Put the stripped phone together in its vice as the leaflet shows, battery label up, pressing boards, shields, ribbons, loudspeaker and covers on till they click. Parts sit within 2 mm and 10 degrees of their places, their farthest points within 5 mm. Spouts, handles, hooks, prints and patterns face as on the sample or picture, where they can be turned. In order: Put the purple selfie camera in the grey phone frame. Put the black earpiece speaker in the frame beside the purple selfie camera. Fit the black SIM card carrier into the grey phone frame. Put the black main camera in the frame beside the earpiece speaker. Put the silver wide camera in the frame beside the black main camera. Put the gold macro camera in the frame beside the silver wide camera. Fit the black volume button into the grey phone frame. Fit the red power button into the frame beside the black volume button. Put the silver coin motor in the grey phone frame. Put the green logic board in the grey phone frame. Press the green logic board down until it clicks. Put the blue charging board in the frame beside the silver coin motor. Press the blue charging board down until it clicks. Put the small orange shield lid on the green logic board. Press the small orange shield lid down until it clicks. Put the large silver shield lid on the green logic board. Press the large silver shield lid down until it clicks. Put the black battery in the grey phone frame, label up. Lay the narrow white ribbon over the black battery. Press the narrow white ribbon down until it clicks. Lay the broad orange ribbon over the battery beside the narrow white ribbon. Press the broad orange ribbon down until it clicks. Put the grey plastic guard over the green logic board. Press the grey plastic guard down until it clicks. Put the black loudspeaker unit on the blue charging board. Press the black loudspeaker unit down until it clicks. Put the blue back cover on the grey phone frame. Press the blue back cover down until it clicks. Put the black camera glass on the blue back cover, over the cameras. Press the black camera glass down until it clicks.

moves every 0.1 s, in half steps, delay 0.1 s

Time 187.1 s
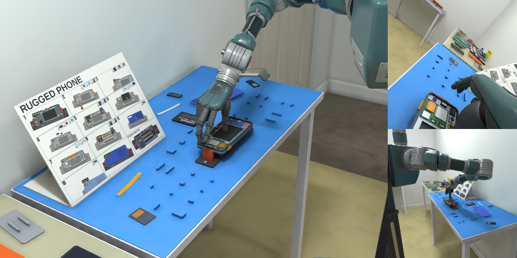C530 R509682557487597481445477419096t515490624i524601625m506602625r490540566l479539560e563616656

R490474527503478498500i500495500m500494500e485416496
R490492524503478498500t500504500i500497500m500496500e490450497
R489498522504478499500i500497500e498486501
R492500520503476498500t500508501i500495500m500495500r500500499l500501499
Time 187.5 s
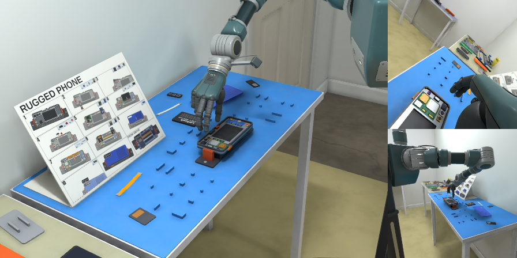C530 R507678563491598482458480411077t515500624i524592625m506592625r490540566l479539560e560601656

R492498520502476499500t499502500i500500501m500500501r499500500
R489500532504466499500i500501500m500501500r500500501
R482500547506448498500r500500501l501500501
R477500558506438498500t500499500
